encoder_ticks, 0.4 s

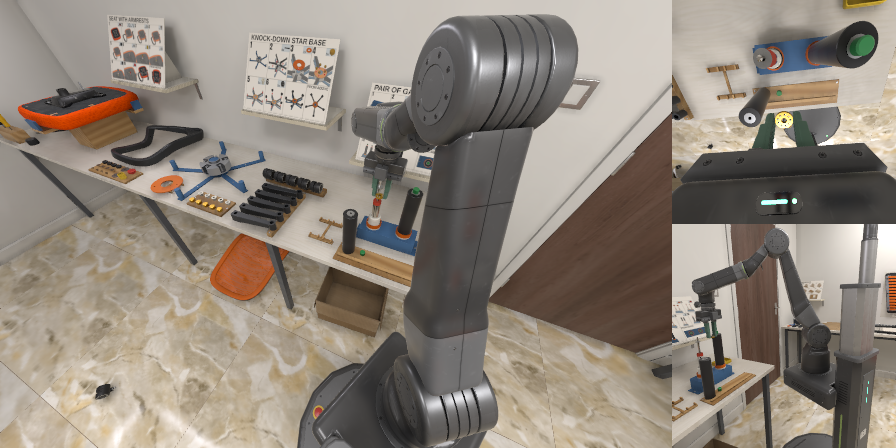R joints -58 31 78 0 71 36, 379 394 288, 0 0 -100, 38 -93 0, 25. Torso joints 451. Base. Camera -115 61 744, 47 51 -72, 73 -68 0
1386,2398,2936,2051,2857,2457,25,451,0,0,2048

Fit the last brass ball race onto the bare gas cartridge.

1415,2484,2748,2050,2960,2428,19,451,0,0,2048
